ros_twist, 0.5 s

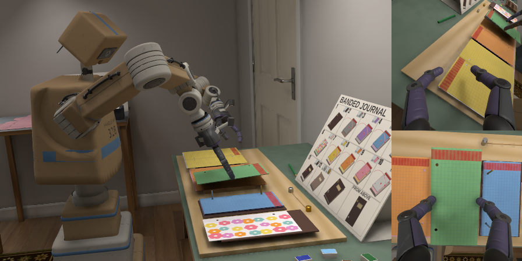R 458 -257 75, 42 1 -91, 1 -100 0, 81, tips 0 -50 146, 0 47 147. L 544 113 75, 22 -76 -61, -80 -50 34, 55, tips 0 36 146, 0 -35 146. Base. Camera 266 -1430 465, 9 97 -22, 99 -10 -6

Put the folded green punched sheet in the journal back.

right_twist: {linear: {x: 0.004, y: -0.213, z: -0.010}, angular: {x: 0.00, y: 0.00, z: 0.00}}
right_gripper: {position: 0.066}
right_thumb: {thumb_x: 0.000, thumb_y: 0.000, thumb_z: 0.000}
right_index: {index_x: 0.000, index_y: 0.000, index_z: 0.000}
left_twist: {linear: {x: 0.000, y: -0.001, z: 0.000}, angular: {x: 0.00, y: 0.00, z: 0.00}}
left_gripper: {position: 0.054}
left_thumb: {thumb_x: 0.000, thumb_y: 0.000, thumb_z: 0.000}
left_index: {index_x: 0.000, index_y: 0.000, index_z: 0.000}
cmd_vel: {linear: {x: 0.000, y: 0.000}, angular: {z: 0.000}}
